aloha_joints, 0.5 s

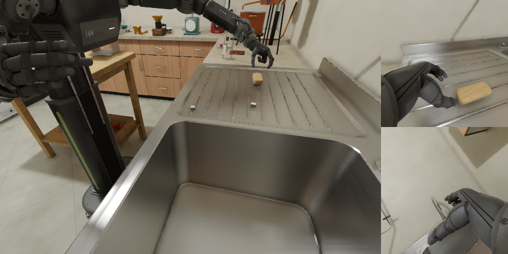R joints -40 19 45 142 72 -13 45, 367 -377 1138, 86 51 -2, 48 -79 38, 81, tips 13 -10 103, 18 89 104, 3 90 105, -11 90 102, -24 88 86. L joints 87 42 -118 54 -17 26 163, 689 268 954, 5 -64 -77, -100 -7 0, 53, tips 12 -7 105, 20 -72 106, 5 -72 106, -8 -33 56, -18 -32 50. Torso joints 766. Camera 592 -592 1203, -21 78 -58, 97 25 -2
[1.520, 0.732, -2.064, 0.943, -0.299, 0.459, 2.851, 0.66, 0.012, -0.007, 0.105, 0.020, -0.072, 0.106, 0.005, -0.072, 0.106, -0.008, -0.033, 0.056, -0.018, -0.032, 0.050, -0.695, 0.323, 0.793, 2.485, 1.249, -0.232, 0.786, 1.00, 0.013, -0.010, 0.103, 0.018, 0.089, 0.104, 0.003, 0.090, 0.105, -0.011, 0.090, 0.102, -0.024, 0.088, 0.086, 0.766]

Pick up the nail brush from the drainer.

[1.549, 0.705, -2.122, 1.093, -0.321, 0.319, 2.916, 0.76, 0.013, -0.003, 0.105, 0.020, -0.076, 0.105, 0.005, -0.076, 0.106, -0.008, -0.033, 0.056, -0.018, -0.032, 0.050, -0.693, 0.322, 0.793, 2.485, 1.246, -0.235, 0.788, 1.00, 0.013, -0.010, 0.103, 0.018, 0.089, 0.104, 0.003, 0.090, 0.105, -0.011, 0.090, 0.102, -0.024, 0.088, 0.086, 0.766]
